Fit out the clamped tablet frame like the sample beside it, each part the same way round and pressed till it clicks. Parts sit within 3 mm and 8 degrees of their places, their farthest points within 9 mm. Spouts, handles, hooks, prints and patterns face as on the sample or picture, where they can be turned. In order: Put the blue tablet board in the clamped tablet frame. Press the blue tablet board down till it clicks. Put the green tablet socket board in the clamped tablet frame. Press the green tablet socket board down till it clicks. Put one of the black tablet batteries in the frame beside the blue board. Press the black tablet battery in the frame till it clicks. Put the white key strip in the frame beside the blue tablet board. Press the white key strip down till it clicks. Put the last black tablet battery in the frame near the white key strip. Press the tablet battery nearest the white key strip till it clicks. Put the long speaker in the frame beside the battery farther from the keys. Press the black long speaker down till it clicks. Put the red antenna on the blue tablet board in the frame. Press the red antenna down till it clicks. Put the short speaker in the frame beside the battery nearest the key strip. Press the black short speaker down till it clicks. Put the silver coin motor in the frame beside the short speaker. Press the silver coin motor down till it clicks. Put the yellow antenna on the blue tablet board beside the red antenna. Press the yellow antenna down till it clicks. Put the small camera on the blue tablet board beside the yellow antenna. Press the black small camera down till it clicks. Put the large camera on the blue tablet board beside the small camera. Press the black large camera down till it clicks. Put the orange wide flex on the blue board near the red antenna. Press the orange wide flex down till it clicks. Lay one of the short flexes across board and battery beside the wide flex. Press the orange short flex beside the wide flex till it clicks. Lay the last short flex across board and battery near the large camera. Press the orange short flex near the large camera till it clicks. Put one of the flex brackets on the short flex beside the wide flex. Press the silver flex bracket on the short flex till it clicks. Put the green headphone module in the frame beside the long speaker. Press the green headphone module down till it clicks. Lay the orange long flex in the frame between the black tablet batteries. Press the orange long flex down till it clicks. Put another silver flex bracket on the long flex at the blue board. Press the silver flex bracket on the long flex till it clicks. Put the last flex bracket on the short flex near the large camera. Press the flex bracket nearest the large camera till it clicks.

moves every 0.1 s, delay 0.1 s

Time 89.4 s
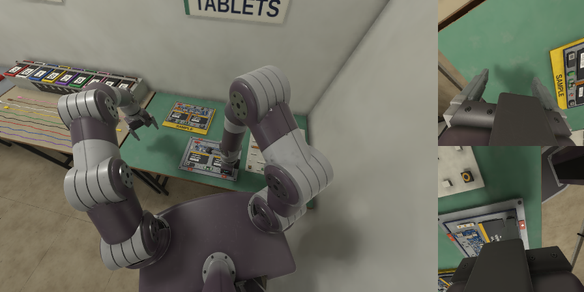C558 R506675324501600500475500403000e513550310 L404663370500600500575500566094e422566315

hold
R501509498
hold
hold
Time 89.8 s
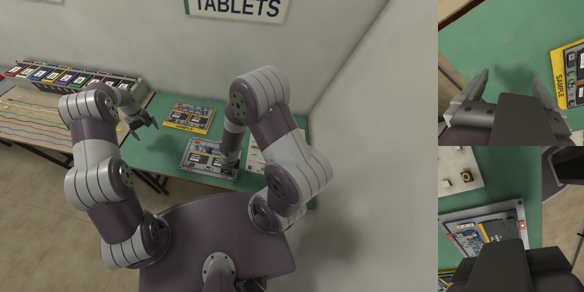C559 R506675324501600499475500403000e513550310 L404663370500600500575500566094e422566315

R501505498
R501501498
R501497498
R501492499500499500528
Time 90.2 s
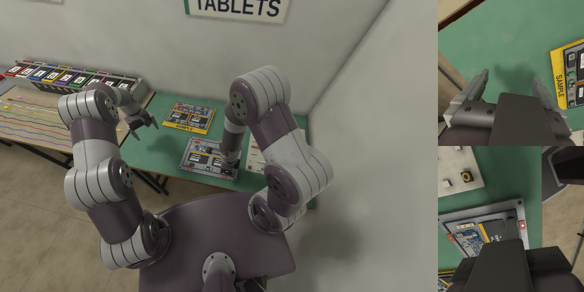C559 R506675323501600499475500403000e513550310 L404663370500600500575500566094e423566315

R504487501500497500500
R510487504500493500500
R521489509500486500500
R532491514500480500500
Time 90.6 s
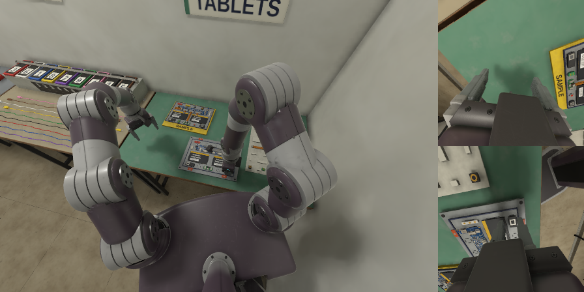C559 R508671324501600499480499402028e517547307 L404662370500600500575500566094e423566315

R547494515500473500500
R561497514500467500500
R572499508501464499500
R576500499501463499500
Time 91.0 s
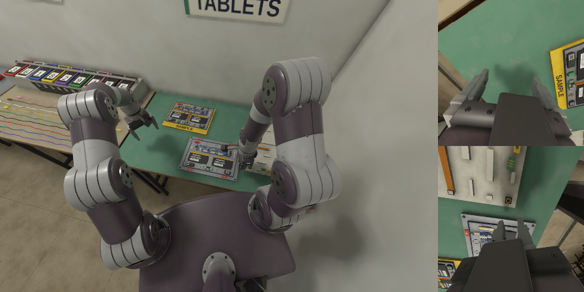C559 R526668330499600499518499402028e529545309 L404663370500600500575500566094e423566315

R576500488500463499500
R572500480500463498500
R563500477500464498500
R554500477500465498500
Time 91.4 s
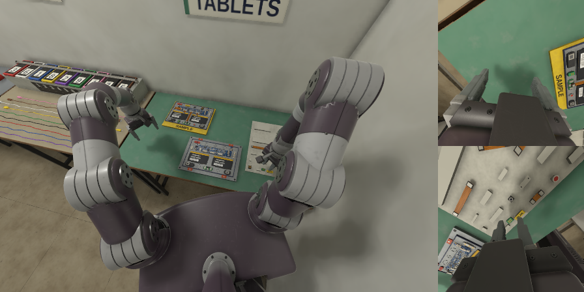C559 R556668327498600500566501425028e549545307 L404663370500600500575500566094e422566315

R547501480499469498500
R541503484499475498500
R531504490499482498500
R520505495500489498500
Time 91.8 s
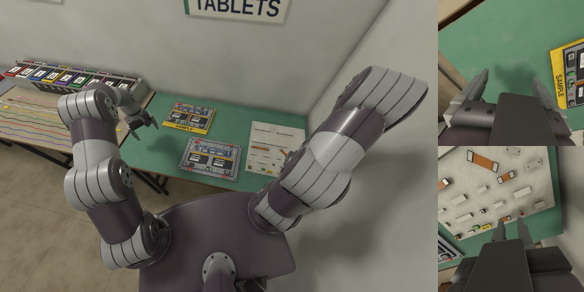C559 R575669319498600500592502460028e561546303 L404663370500600500575500566094e422566315

R509506497500495499500
R503505499
hold
R500500499
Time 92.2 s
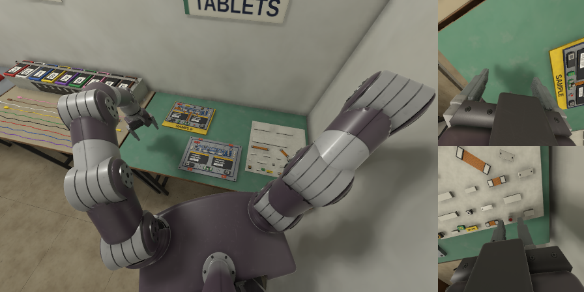C559 R581671318499600500595501470028e565549303 L404663370500600500575500566094e422566315

hold
hold
R499507500500498500500
R499513500500496500500
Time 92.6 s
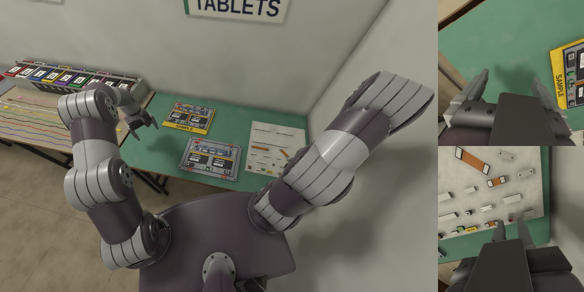C559 R581672318499600500595501470028e565549303 L404663370500600500575500566094e422566315

R499512500
R499507500500499499480
R499502499
hold
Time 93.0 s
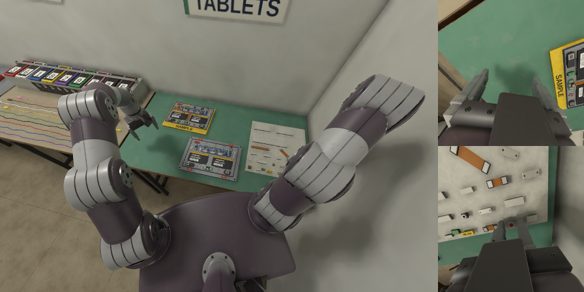C559 R580676318500600499596500473026e567552306 L404663370500600500575500566094e422566315

hold
R500499499
R500495499501500500496
R499490499501500500504
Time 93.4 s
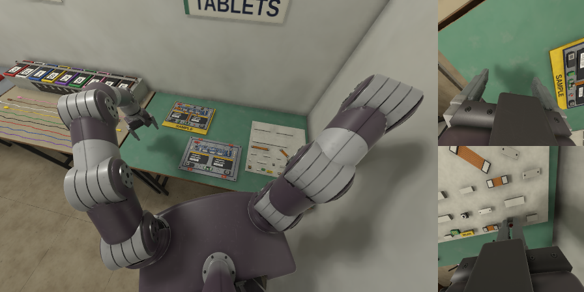C559 R580676318500600499596500473011e568552306 L404663370500600500575500566094e422566315

R495486500500500500500
R491485502
R484486508
R477488516
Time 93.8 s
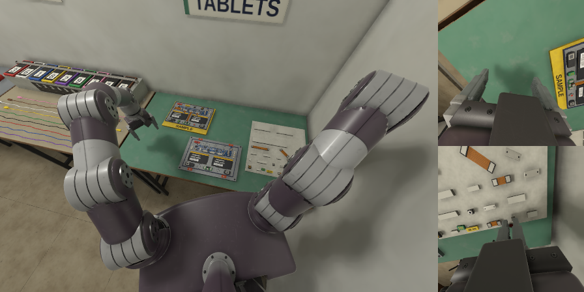C559 R579671319500600500596500473011e564548304 L404663370500600500575500566094e422566315

R466492525
R453496529500499501500
R438499529
R428500525
